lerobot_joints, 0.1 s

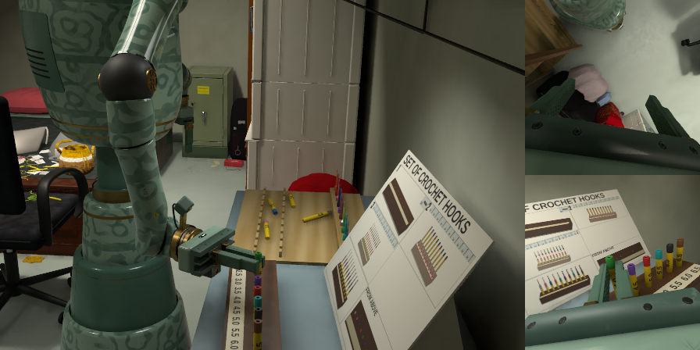R joints -51 35 -17 71 -40 -105 21, -40 -616 114, 38 -92 0, -92 -38 0, 11. L joints -6 3 -8 109 46 -125 53, 300 211 83, 0 0 -100, 0 100 0, 110. Torso joints 500. Base. Camera -597 -1326 566, 59 74 -31, 78 -62 2
{"right_j1.pos": -50.9, "right_j2.pos": 35.1, "right_j3.pos": -16.5, "right_j4.pos": 70.9, "right_j5.pos": -40.3, "right_j6.pos": -105.2, "right_j7.pos": 21.0, "right_grip.pos": 10, "left_j1.pos": -6.5, "left_j2.pos": 3.2, "left_j3.pos": -8.3, "left_j4.pos": 108.8, "left_j5.pos": 45.7, "left_j6.pos": -124.9, "left_j7.pos": 52.8, "left_grip.pos": 100, "t1.pos": 500.3, "forward.pos": 0.0, "left.pos": 0.0, "turn_left.pos": 0.0}

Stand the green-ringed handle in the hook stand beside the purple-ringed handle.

{"right_j1.pos": -47.2, "right_j2.pos": 33.6, "right_j3.pos": -18.2, "right_j4.pos": 65.3, "right_j5.pos": -41.7, "right_j6.pos": -103.8, "right_j7.pos": 22.5, "right_grip.pos": 0, "left_j1.pos": -6.5, "left_j2.pos": 3.2, "left_j3.pos": -8.3, "left_j4.pos": 108.8, "left_j5.pos": 45.7, "left_j6.pos": -124.9, "left_j7.pos": 52.8, "left_grip.pos": 100, "t1.pos": 500.3, "forward.pos": 0.0, "left.pos": 0.1, "turn_left.pos": 0.0}
